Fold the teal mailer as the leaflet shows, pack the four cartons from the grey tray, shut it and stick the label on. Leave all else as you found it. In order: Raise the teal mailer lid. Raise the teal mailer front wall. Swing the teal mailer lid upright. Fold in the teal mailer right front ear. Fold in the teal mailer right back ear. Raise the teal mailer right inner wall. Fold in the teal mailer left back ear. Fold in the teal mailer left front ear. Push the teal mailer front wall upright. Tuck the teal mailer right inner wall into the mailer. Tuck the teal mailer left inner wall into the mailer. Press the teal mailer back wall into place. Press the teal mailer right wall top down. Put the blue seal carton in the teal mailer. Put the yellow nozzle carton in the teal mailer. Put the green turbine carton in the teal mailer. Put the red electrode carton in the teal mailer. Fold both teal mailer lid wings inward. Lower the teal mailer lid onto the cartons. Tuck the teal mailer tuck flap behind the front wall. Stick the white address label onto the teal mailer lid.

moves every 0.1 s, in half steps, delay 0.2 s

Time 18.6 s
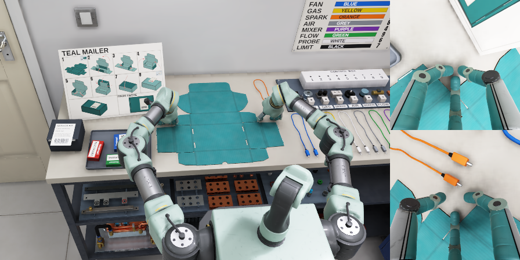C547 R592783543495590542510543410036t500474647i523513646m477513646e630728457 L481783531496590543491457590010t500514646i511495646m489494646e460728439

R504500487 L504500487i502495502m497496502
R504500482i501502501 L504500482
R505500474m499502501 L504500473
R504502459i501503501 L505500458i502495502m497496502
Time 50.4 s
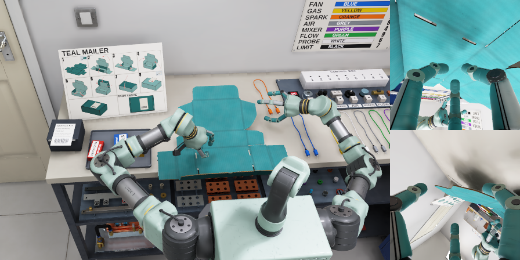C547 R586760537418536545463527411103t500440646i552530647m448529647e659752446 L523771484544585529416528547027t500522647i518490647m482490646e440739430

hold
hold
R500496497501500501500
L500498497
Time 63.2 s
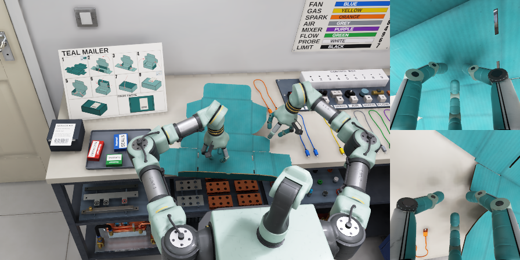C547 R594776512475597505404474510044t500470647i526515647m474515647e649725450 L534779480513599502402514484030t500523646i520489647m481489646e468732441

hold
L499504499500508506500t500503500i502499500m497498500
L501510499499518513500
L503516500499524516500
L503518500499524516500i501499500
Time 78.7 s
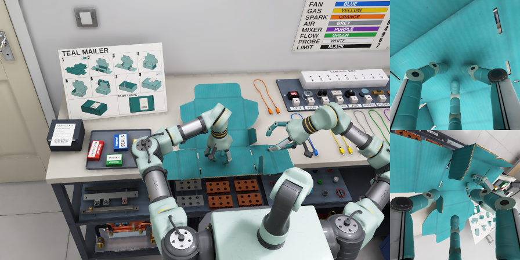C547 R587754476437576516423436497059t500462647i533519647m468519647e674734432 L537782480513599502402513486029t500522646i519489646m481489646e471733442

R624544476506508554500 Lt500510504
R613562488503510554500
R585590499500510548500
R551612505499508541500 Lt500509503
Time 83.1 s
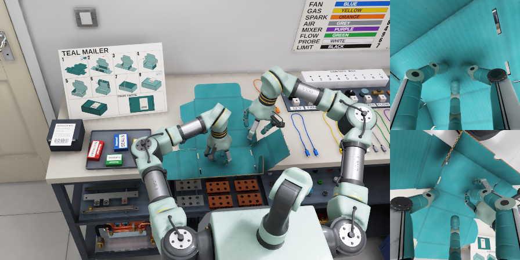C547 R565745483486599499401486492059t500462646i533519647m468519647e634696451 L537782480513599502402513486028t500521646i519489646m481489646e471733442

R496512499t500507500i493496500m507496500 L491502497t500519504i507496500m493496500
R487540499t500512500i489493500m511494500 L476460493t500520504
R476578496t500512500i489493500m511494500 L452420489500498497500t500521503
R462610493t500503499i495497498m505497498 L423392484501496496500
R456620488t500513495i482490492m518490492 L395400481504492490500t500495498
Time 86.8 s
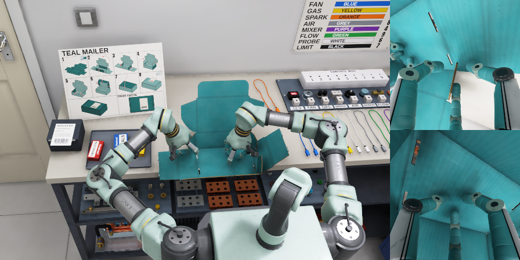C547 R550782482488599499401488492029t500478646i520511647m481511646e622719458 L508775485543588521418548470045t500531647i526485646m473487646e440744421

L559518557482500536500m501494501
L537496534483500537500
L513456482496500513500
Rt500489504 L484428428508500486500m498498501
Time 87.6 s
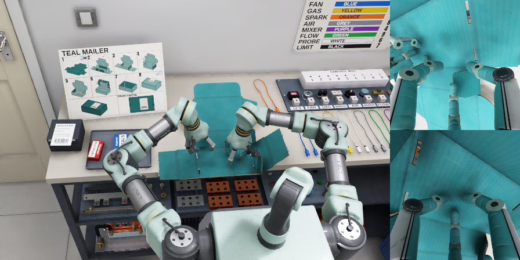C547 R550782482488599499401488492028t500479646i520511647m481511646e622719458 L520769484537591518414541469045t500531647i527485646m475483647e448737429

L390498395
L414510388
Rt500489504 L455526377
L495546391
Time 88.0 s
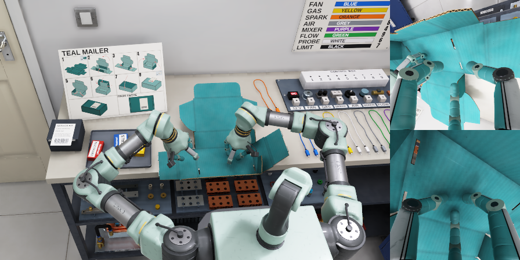C547 R550782482488599499401488492029t500477646i520511647m481511646e622719458 L503764467544587522418549470045t500531647i527485646m474484646e429739411

Rt500490504 L519568435
L523570488
L513550538
Rt500490504 L505522569
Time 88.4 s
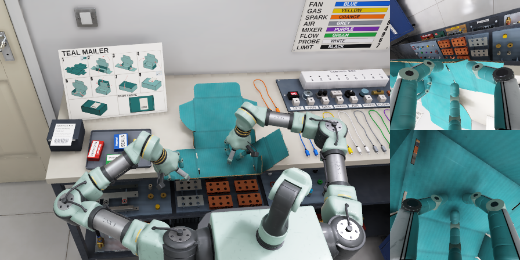C547 R550782482488599499401488492029t500477646i520511647m481511646e622720458 L498770449544587522418549470045t500531647i527485646m474485646e421743396

L505504583
Rt500491504 L515498585
L533496577
L553496563i498499500
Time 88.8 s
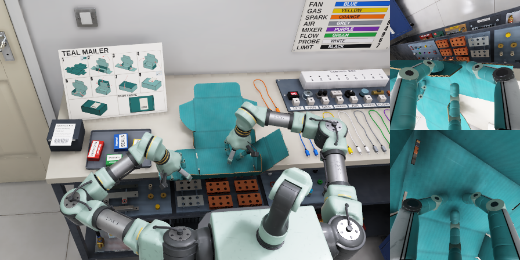C547 R550783482488599499401488492029t500478646i520511647m481511646e622719458 L500777458545587521418549470045t500531647i527485646m474485646e424746401

L571498539
L581498512i498497501
L583500487
L579500465i500495501
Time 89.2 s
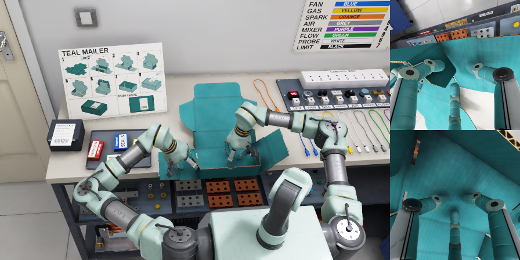C547 R550783482488599499401488492029t500478646i520511647m481511646e622719458 L507777469545587521418549470044t500531647i526487646m474485646e432747411

L566500453
L545488468i502498501
L518464513
L498440557i503500500
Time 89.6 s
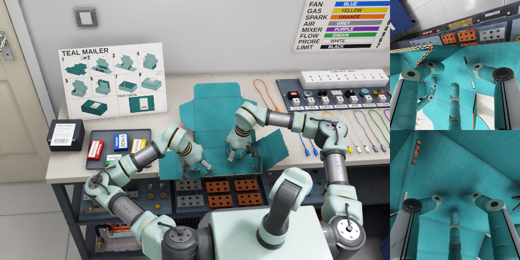C547 R550783482488599499401488492029t500478646i520511647m481511646e622719458 L520777465544587521418549470043t500531647i524484647m474485646e438749417

L485426584i503500500
L485432578i502501500
Rt500491505 L492454551i500501500
L496478524
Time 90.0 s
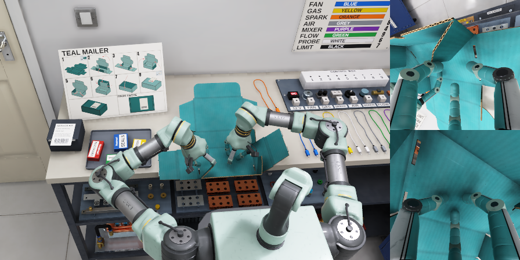C547 R550783482488599499401488492029t500478646i520511647m481511646e622719458 L521769471544587521418549470045t500531647i526483647m474485646e441744422

hold
R500524497t500490504
hold
hold
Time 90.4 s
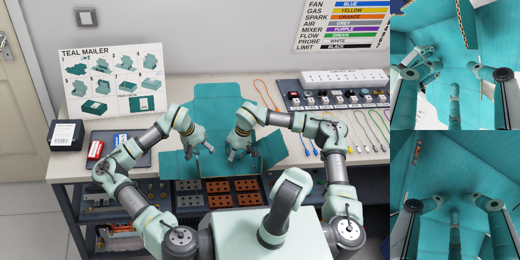C547 R550782482488599499401488492028t500479647i520511647m481511646e622719458 L520764477545587521418549470045t500531647i526484647m474485646e443740425

hold
hold
L501500501
Rt500490503
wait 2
Rt500489504
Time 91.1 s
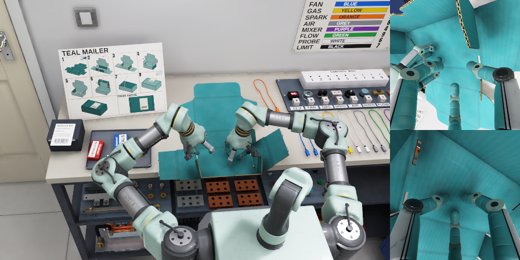C547 R550782482488599499401488492028t500479646i520511647m481511646e622719458 L520764477545587521418549470045t500531647i526484647m474485646e443740425

hold
R500520497t500486504i503502500m496502500 L500496500t500503500i503499500m497499501
R500500497t500475503i511506500m489506500 L497474503503508497500t500510500i509495500m491495501
R501476496t500464501i517510500m483510500 L493448507506516494500m491495500
R506452494t500453498i522513500m478513500 L487444513513528487500
R507434490t500452493i524514500m476514500 L483454514518538481500
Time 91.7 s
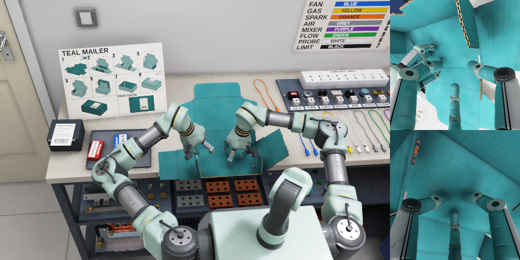C547 R549783482488599499401488492035t500476645i523513647m477513646e622719458 L520763477545587521418549471051t500534647i529483647m472483647e443739425

R504422484500498503500t500476497i525514500m475514500 L482472516522544477500
R503424480499492504500t500490501i525514499m475514499 L478482517527546476500
R500426477497484506500t500495504i521512499m479512499 L476488521529544476500
R498430473494474509500t500497503 L476490521531542474500
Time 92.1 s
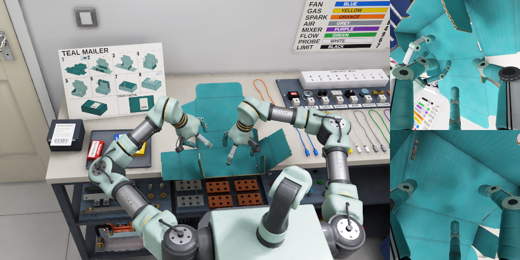C547 R550774481487599498401486492113t500422643i550529647m450529647e624714457 L518755480556581518419558492065t500540647i535479647m465480646e441738423

R498434470493468510500 L479488521534540474500
R497436469492464511500i502501500 L478488520535540473500
R495436468493462513500 L478488520538538473500
R494436469493462513500 L478488520539536474500
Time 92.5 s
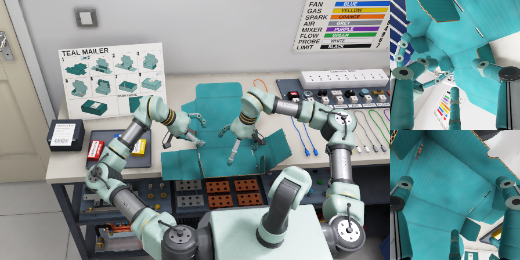C547 R550762477483598494404482480142t500418646i570541646m429540646e625708456 L514753484571568515430568522065t500541647i535479647m465479646e439742420

R494436469494462514500 L479490521541532473500
R494440469496462516500 L480490520541532473500
R495446468496462516500 L483492523542530471500
R497458469496464516500 L488492527542526471500
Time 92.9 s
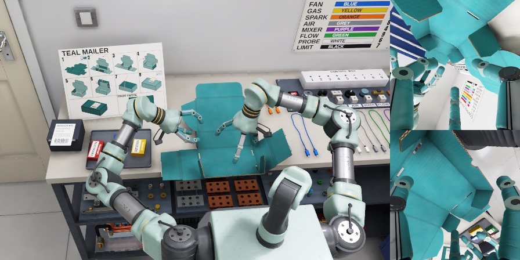C547 R548752472478597486412474461142t500418647i571541646m429541646e626704455 L510751487584553511449570550065t500541647i535479647m465479646e439746419

R498492476496474513500 L503498540537520474500
R500526486497484509500 L517506551527516479500
R501536493 L523506542
R503524497 L519504524
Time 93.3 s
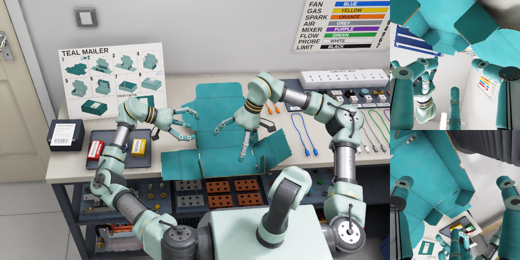C547 R547745467473594479424466444142t500418647i571541646m429541646e627702454 L508750492593537508469562572065t500541647i535479647m465479646e442750421

hold
hold
hold
hold
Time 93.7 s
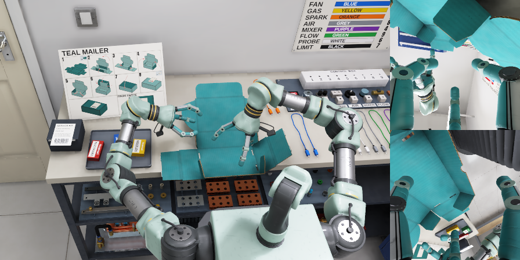C547 R547750467472593478427464442142t500418647i571541647m429541646e628706455 L511751498595531506476559577065t500541647i535479647m465479646e448750426

hold
hold
R503498497 L503496497
L504496496501500499500
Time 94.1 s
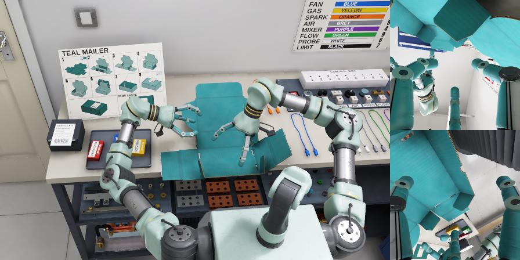C547 R547750467472593478427464442142t500418647i571541646m429541646e628706455 L511751498595531506476559577065t500541647i535479647m465479646e448750426

hold
R503498497 L503496497
L501496499500500500500
hold
hold
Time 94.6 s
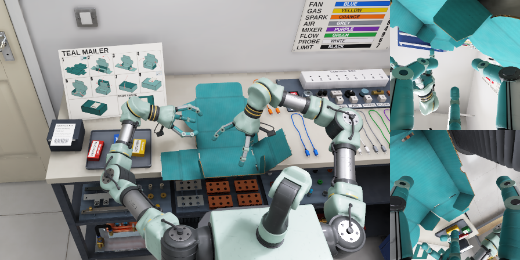C547 R547750466472593478427464442142t500418647i571541647m429541646e629706455 L511751498595530506476559577065t500541647i535479647m465479646e448750426

R507536499 L513502498
R513576498 L521506501
R516608498500498500500 L530510504
R517614500 L533512507
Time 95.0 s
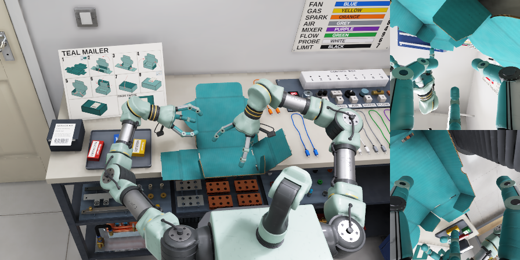C547 R548753466472593478426464442142t500418647i571541647m429541646e629706455 L512751498595530506476559577065t500541647i535479647m465479646e448750426

R513596498 L524512504500498500500
R508574497 L514510500
R503552497 L506506497
R501542499500502500500 L503504497
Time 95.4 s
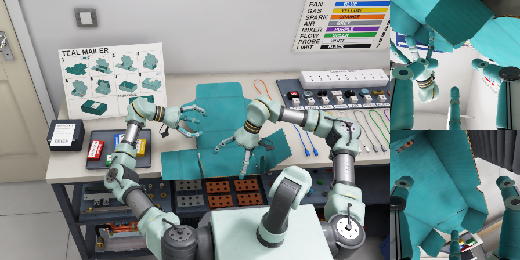C547 R550771467472593478427464442142t500418647i571541647m429541646e632718456 L516753499595530506476559577065t500541647i535479647m465479646e451752427

R496526507500516500500 L501502499
R492514514500530500500
R487510518499542501500 L501500499
R487508521497546503500
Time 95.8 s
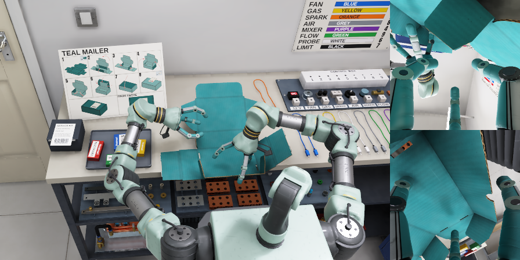C547 R550776467472594480424465445142t500418647i571541647m429541646e632722456 L516754499595530507476559577065t500541647i535479647m465479646e451753427

R490508524499548504500
R490508524499550504500
R492508526497550506500
R493508524497546506500t500499500i498500501 L503500497
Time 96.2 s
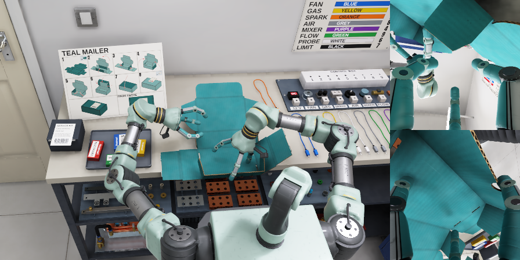C547 R547777472469594488412467465142t500418647i572541646m429541646e632723456 L516755499595530507476559577065t500541647i535479647m465479646e451753427

R497508517497534506500 L501514496
Ri497500501 L503532494
L503542491
Ri496500501 L504540484501500501500
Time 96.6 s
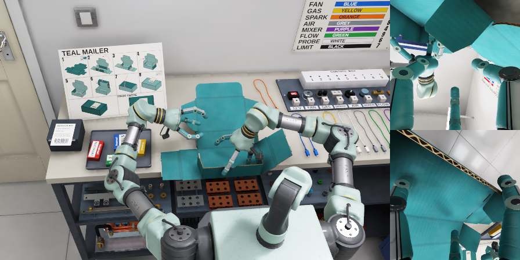C547 R546776476466594496407466486142t500417646i573541646m429541646e632724456 L516756499595530507476559577065t500541647i535479647m465479646e451753427

Rt500501500 L504524473504500501500
R501508496 L504506465507500501500
L507492459508500500500
L505486458508500500500
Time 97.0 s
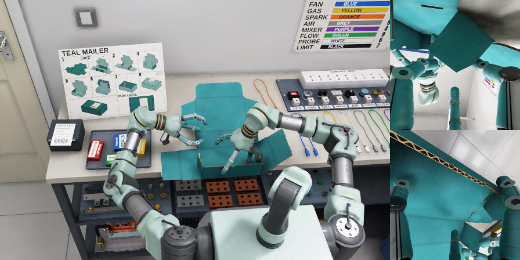C547 R546776476467594497407466487142t500417646i571541646m429541646e632725456 L517762496595531507476558578065t500541647i535479647m465479646e450757425

L507488456508500500500
Ri498501501 L507492453507500501500e483522472
L507494453507500501500
L507500453
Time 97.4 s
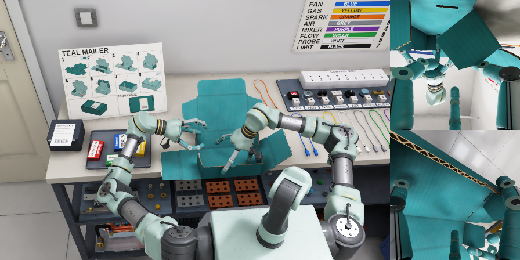C547 R546777476466594497407466487142t500417646i571541646m429541646e632725456 L517761490595530509475554581066t500541647i535479647m465479646e446761419

Rt500502501 L507504456504500501500
L507506456504502501500
L507510456
Ri498499501 L507514459
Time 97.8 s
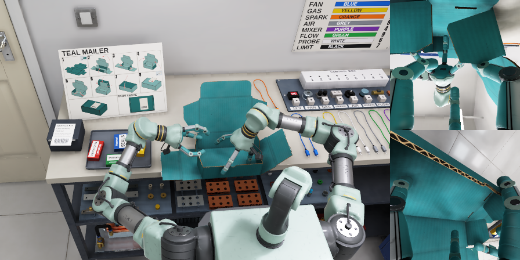C547 R546776476466594497407466487142t500417646i571542647m429541646e632725456 L518761483594531510474551582065t500540647i535479647m465479646e442764414

Rt500502501 L505514472499500499500
R501508496496500504500 L508512486496502499500
R503508489496488504500i497499501 L518510498496514499500
R505508480496476504500 L528508503496524499500
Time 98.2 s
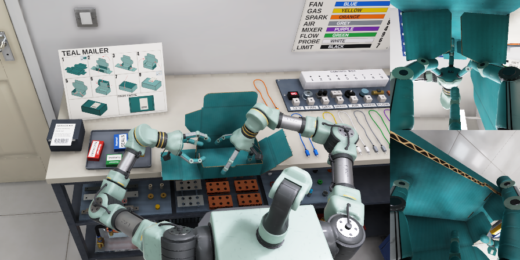C547 R546776476466594497407466487142t500417646i571541647m429541646e632725456 L519763477595531510475550583065t500539647i535479647m465479646e440767409

R504508482497478506500i499499500 L530512504497526500500t500503500i501501499
R504508487497486506500i501500499 L523514503
Rt500502501i502500499 L514514503t500506500
Lt500507501i504502500
